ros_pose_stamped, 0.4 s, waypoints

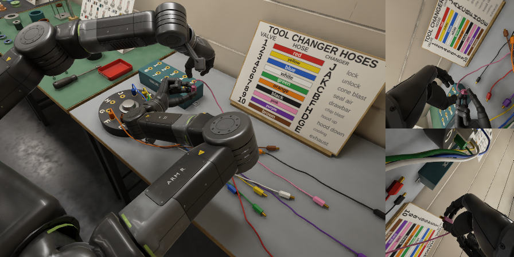R 608 -79 150, 77 -64 0, 64 77 0, 12, tips 15 29 125, 24 56 125, 7 58 125, -10 43 56, -22 42 51. L 605 -98 228, 16 31 -94, -89 46 0, 26, tips 15 -26 124, 24 -67 125, 6 -68 125, -10 -41 66, -22 -39 59. Base. Camera 53 -390 645, 60 33 -73, 49 -87 0
right_pose: {position: {x: 0.6078, y: -0.0789, z: 0.1503}, orientation: {x: 0.244, y: 0.665, z: -0.240, w: 0.664}}
right_gripper: {position: 0.0124}
right_thumb: {thumb_x: 0.0151, thumb_y: 0.0293, thumb_z: 0.1245}
right_index: {index_x: 0.0240, index_y: 0.0558, index_z: 0.1254}
right_middle: {middle_x: 0.0066, middle_y: 0.0575, middle_z: 0.1249}
right_ring: {ring_x: -0.0100, ring_y: 0.0425, ring_z: 0.0560}
right_little: {little_x: -0.0219, little_y: 0.0420, little_z: 0.0510}
left_pose: {position: {x: 0.6045, y: -0.0980, z: 0.2283}, orientation: {x: -0.513, y: 0.840, z: 0.091, w: 0.150}}
left_gripper: {position: 0.0258}
left_thumb: {thumb_x: 0.0151, thumb_y: -0.0264, thumb_z: 0.1240}
left_index: {index_x: 0.0238, index_y: -0.0669, index_z: 0.1253}
left_middle: {middle_x: 0.0064, middle_y: -0.0676, middle_z: 0.1253}
left_ring: {ring_x: -0.0103, ring_y: -0.0405, ring_z: 0.0657}
left_little: {little_x: -0.0216, little_y: -0.0391, little_z: 0.0592}
base: {forward: 0.0000, left: 0.0000, turn_left: 0.000}

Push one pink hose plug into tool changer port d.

right_pose: {position: {x: 0.6075, y: -0.0767, z: 0.1501}, orientation: {x: 0.244, y: 0.665, z: -0.241, w: 0.663}}
right_gripper: {position: 0.0000}
right_thumb: {thumb_x: 0.0155, thumb_y: 0.0407, thumb_z: 0.1215}
right_index: {index_x: 0.0229, index_y: 0.0512, index_z: 0.1239}
right_middle: {middle_x: 0.0062, middle_y: 0.0532, middle_z: 0.1230}
right_ring: {ring_x: -0.0102, ring_y: 0.0427, ring_z: 0.0558}
right_little: {little_x: -0.0213, little_y: 0.0411, little_z: 0.0516}
left_pose: {position: {x: 0.6043, y: -0.0961, z: 0.2290}, orientation: {x: -0.512, y: 0.841, z: 0.089, w: 0.149}}
left_gripper: {position: 0.0259}
left_thumb: {thumb_x: 0.0149, thumb_y: -0.0261, thumb_z: 0.1241}
left_index: {index_x: 0.0240, index_y: -0.0676, index_z: 0.1248}
left_middle: {middle_x: 0.0063, middle_y: -0.0676, middle_z: 0.1252}
left_ring: {ring_x: -0.0105, ring_y: -0.0406, ring_z: 0.0649}
left_little: {little_x: -0.0214, little_y: -0.0392, little_z: 0.0593}
base: {forward: 0.0000, left: -0.0001, turn_left: 0.000}
